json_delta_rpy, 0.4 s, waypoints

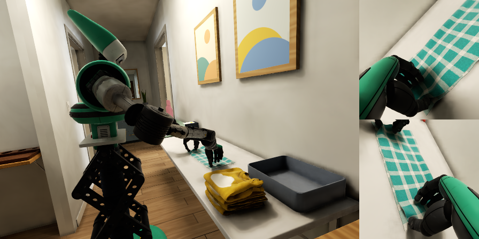R 481 -155 25, 7 7 -100, 64 76 10, 33, tips 15 23 124, 21 71 125, 4 71 125, -12 71 122, -27 73 109. L 464 99 25, 10 -2 -99, -97 20 -11, 33, tips 15 -23 124, 21 -71 125, 4 -70 125, -12 -71 121, -27 -73 109. Base. Camera 102 -948 408, 27 95 -16, 95 -29 -9

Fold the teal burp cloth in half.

{"right": {"position": {"x": -0.5, "y": 0.8, "z": 41.9}, "rotation": {"roll": 0.0, "pitch": 0.0, "yaw": 0.5}, "thumb": {"thumb_x": 0.0, "thumb_y": 0.1, "thumb_z": 0.0}, "index": {"index_x": 0.0, "index_y": -0.2, "index_z": 0.0}, "middle": {"middle_x": 0.0, "middle_y": 0.4, "middle_z": 0.0}, "ring": {"ring_x": -0.4, "ring_y": 0.0, "ring_z": 0.1}, "little": {"little_x": -0.3, "little_y": 0.3, "little_z": 0.2}}, "left": {"position": {"x": -0.2, "y": 5.6, "z": 37.8}, "rotation": {"roll": 0.0, "pitch": 0.0, "yaw": -0.5}, "thumb": {"thumb_x": 0.0, "thumb_y": 0.2, "thumb_z": 0.0}, "index": {"index_x": 0.0, "index_y": 0.2, "index_z": 0.0}, "middle": {"middle_x": 0.2, "middle_y": -0.2, "middle_z": -0.1}, "ring": {"ring_x": 0.0, "ring_y": 0.2, "ring_z": -0.3}, "little": {"little_x": -0.3, "little_y": 0.8, "little_z": -0.4}}, "base": {"forward": 0.0, "left": -0.1, "turn_left": 0.0}}
